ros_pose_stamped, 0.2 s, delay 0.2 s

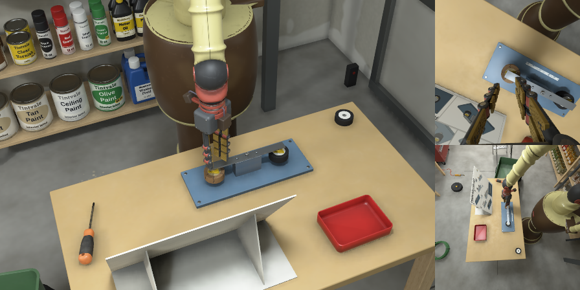R 498 -91 125, 1 -1 -100, -57 82 -1, 36. Base. Camera 1492 -328 1166, -70 17 -70, 28 96 -4
pose: {position: {x: 0.4981, y: -0.0906, z: 0.1251}, orientation: {x: -0.300, y: 0.954, z: -0.005, w: 0.004}}
gripper: {position: 0.0365}
base: {forward: 0.0000, left: 0.0000, turn_left: 0.000}

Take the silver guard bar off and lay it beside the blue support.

pose: {position: {x: 0.4775, y: -0.0183, z: 0.1243}, orientation: {x: -0.633, y: 0.774, z: -0.003, w: 0.000}}
base: {forward: 0.0001, left: 0.0001, turn_left: 0.000}
